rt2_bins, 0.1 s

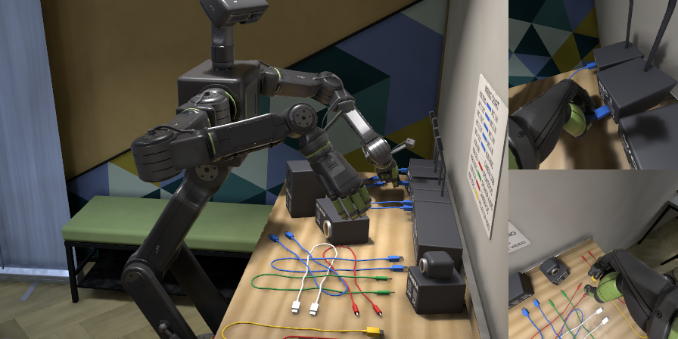R 416 -392 290, 29 46 -84, 60 -77 -21, 19, tips 15 30 125, 21 64 125, 4 64 125, -12 65 122, -27 67 109. L 539 383 29, 41 6 -91, 11 -99 -2, 0, tips 11 -49 101, 21 -40 101, 6 -45 63, -10 -43 56, -22 -42 51. Base. Camera 439 -1563 794, -19 92 -35, 98 21 0

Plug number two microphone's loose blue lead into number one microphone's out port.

0 127 128 128 128 128 128 202 128 128 128 128 128 128 128 128 128 128 128 128 128 128 128 130 128 129 128 128 131 253 128 128 129 128 128 130 128 128 128 128 128 128 128 128 128 128 128 128
